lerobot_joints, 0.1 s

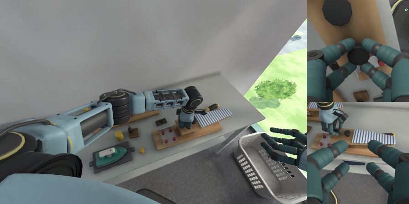R joints 35 103 -59 129 146 -18 18, 433 -252 1155, 55 65 -53, 76 -65 0, 26, tips 19 -21 131, 19 21 131, -19 21 131, -19 -21 131. L joints 58 6 -78 58 59 -79 70, 513 19 930, 0 -1 -100, -95 -32 1, 8, tips 19 13 130, 19 -11 131, -19 -9 130, -19 11 130. Torso joints 876. Base. Head 23 52. Camera 124 26 1569, 57 24 -79, 39 -92 0
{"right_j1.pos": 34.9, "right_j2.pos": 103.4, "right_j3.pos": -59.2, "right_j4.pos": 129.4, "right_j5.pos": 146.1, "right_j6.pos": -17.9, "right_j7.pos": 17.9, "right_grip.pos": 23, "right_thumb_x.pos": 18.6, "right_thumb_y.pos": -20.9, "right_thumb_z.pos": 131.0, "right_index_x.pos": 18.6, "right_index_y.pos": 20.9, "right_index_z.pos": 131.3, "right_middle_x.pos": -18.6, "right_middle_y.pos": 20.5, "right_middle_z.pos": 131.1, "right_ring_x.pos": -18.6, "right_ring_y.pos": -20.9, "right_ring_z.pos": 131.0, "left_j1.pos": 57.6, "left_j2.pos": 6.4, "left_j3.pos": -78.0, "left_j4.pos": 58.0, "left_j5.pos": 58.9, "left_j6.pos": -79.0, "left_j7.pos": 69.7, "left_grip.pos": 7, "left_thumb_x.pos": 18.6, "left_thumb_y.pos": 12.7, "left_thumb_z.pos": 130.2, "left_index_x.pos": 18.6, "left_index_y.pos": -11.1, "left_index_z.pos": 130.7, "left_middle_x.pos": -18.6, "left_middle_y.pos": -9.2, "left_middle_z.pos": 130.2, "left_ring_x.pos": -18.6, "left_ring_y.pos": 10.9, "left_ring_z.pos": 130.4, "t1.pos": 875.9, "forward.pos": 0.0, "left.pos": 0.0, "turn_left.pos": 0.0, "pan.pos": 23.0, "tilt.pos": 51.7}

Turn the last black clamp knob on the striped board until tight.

{"right_j1.pos": 35.0, "right_j2.pos": 103.4, "right_j3.pos": -59.2, "right_j4.pos": 129.5, "right_j5.pos": 146.1, "right_j6.pos": -17.8, "right_j7.pos": 18.0, "right_grip.pos": 23, "right_thumb_x.pos": 19.0, "right_thumb_y.pos": -21.0, "right_thumb_z.pos": 131.1, "right_index_x.pos": 18.6, "right_index_y.pos": 21.5, "right_index_z.pos": 131.4, "right_middle_x.pos": -18.6, "right_middle_y.pos": 21.3, "right_middle_z.pos": 130.5, "right_ring_x.pos": -18.6, "right_ring_y.pos": -21.4, "right_ring_z.pos": 131.2, "left_j1.pos": 57.6, "left_j2.pos": 6.6, "left_j3.pos": -77.9, "left_j4.pos": 58.4, "left_j5.pos": 58.9, "left_j6.pos": -79.0, "left_j7.pos": 69.3, "left_grip.pos": 0, "left_thumb_x.pos": 18.7, "left_thumb_y.pos": 7.5, "left_thumb_z.pos": 128.6, "left_index_x.pos": 18.6, "left_index_y.pos": -1.0, "left_index_z.pos": 126.6, "left_middle_x.pos": -18.6, "left_middle_y.pos": -0.9, "left_middle_z.pos": 127.1, "left_ring_x.pos": -18.6, "left_ring_y.pos": 2.7, "left_ring_z.pos": 127.4, "t1.pos": 876.0, "forward.pos": 0.0, "left.pos": 0.0, "turn_left.pos": 0.0, "pan.pos": 23.0, "tilt.pos": 51.7}
